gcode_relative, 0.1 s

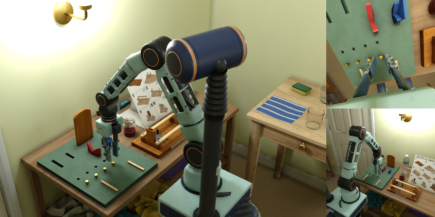R 462 25 863, 0 0 -100, 0 -100 0, 31. Base. Camera -569 975 1964, 53 -66 -53, -78 -62 0

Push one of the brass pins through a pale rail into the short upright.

G91 G1 X0.2 Y0.1 Z-4.2
